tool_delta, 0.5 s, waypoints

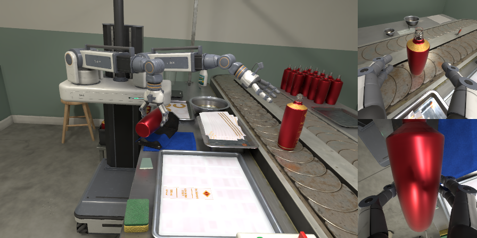R -88 421 972, 1 100 -1, 94 -1 -35, 72, tips 0 -44 145, 12 44 147, -12 44 147. L 406 259 926, 75 46 -47, -53 0 -85, 103, tips 0 61 146, 12 -59 147, -12 -60 147. Camera 529, 3 38 92, 100 -7 0

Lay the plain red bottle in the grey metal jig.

R510503531500499500485t500533492i500471495m500471495 L500500500500500500501t500500500i500500500m500500500
